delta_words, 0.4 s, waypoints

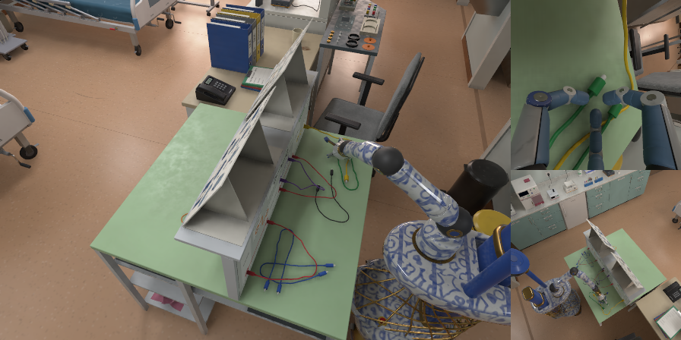R 420 1157 1140, 8 74 67, 90 -34 26, 23, tips 0 -19 133, 17 10 133, -17 9 133. Base. Camera 1185, 0 75 66, 100 0 0

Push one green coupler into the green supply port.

R left 4 down 6 away 6 tipaway 0 open 1t500500500i500500500m500500500 B500500500
